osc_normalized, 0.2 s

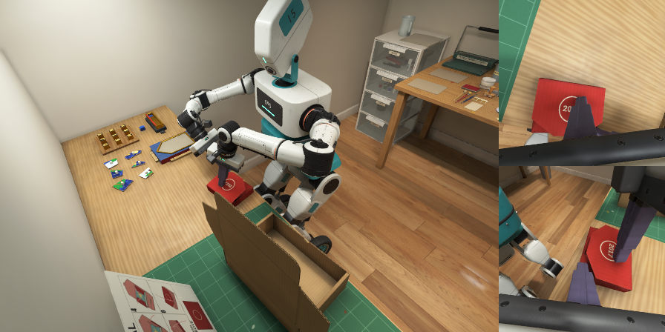R 391 72 896, -32 59 -75, 90 43 -5, 0. L 444 140 906, 16 -18 -97, 58 -78 24, 0. Base. Camera 670 909 1683, -31 -68 -66, -88 47 -7

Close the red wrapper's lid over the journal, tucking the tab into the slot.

[0.000, 0.000, 0.000, 0.000, 0.000, 0.000, 0.99, 0.007, 0.001, 0.001, 0.000, 0.000, 0.000, 1.00, 0.000, 0.000, 0.000]
